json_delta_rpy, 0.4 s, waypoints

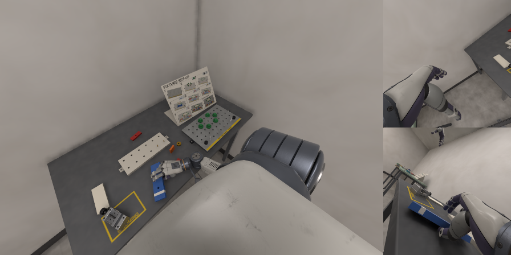R 383 -90 37, 35 66 -67, 31 59 75, 46, tips 15 14 124, 24 74 125, 6 74 125, -10 41 65, -22 39 58. L 332 511 484, 0 0 -100, -100 0 0, 96, tips 15 12 123, 21 -106 124, 4 -106 125, -13 -107 122, -28 -104 102. Base. Head -45 50. Camera 105 -54 721, 45 -45 -77, -71 -71 0

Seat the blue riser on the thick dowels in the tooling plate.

{"right": {"position": {"x": -13.2, "y": -24.5, "z": 0.5}, "rotation": {"roll": -0.1, "pitch": 0.0, "yaw": 0.0}, "grip": 0.42, "thumb": {"thumb_x": 0.5, "thumb_y": 5.9, "thumb_z": 1.1}, "index": {"index_x": 0.0, "index_y": 0.1, "index_z": 0.0}, "middle": {"middle_x": 0.0, "middle_y": 0.1, "middle_z": 0.0}, "ring": {"ring_x": 0.0, "ring_y": -1.0, "ring_z": 1.0}, "little": {"little_x": 1.0, "little_y": 0.1, "little_z": 0.8}}, "left": {"position": {"x": -0.4, "y": -0.1, "z": 0.2}}, "head": {"pan": 0.1, "tilt": 0.0}}
